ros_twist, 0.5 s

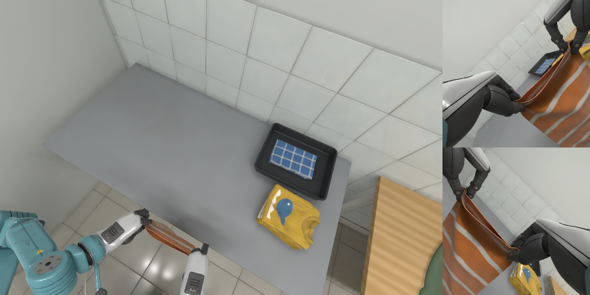R 554 -88 1064, 37 9 -93, 90 21 38, 0, tips 15 37 125, 21 51 126, 4 49 126. L 555 87 1065, 36 -9 -93, -90 21 -37, 0, tips 16 -39 125, 20 -51 126, 4 -46 125. Base. Camera 555 -103 1692, 45 16 -88, 45 -89 7

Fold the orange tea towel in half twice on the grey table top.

right_twist: {linear: {x: 0.000, y: 0.000, z: 0.000}, angular: {x: 0.00, y: 0.00, z: 0.00}}
right_gripper: {position: 0.000}
right_thumb: {thumb_x: 0.000, thumb_y: 0.000, thumb_z: 0.000}
right_index: {index_x: 0.000, index_y: 0.000, index_z: 0.000}
right_middle: {middle_x: 0.000, middle_y: 0.000, middle_z: 0.000}
left_twist: {linear: {x: 0.000, y: 0.000, z: 0.000}, angular: {x: 0.00, y: 0.00, z: 0.00}}
left_gripper: {position: 0.000}
left_thumb: {thumb_x: 0.000, thumb_y: 0.000, thumb_z: 0.000}
left_index: {index_x: 0.000, index_y: 0.000, index_z: 0.000}
left_middle: {middle_x: 0.000, middle_y: 0.000, middle_z: 0.000}
cmd_vel: {linear: {x: 0.000, y: 0.000}, angular: {z: 0.000}}
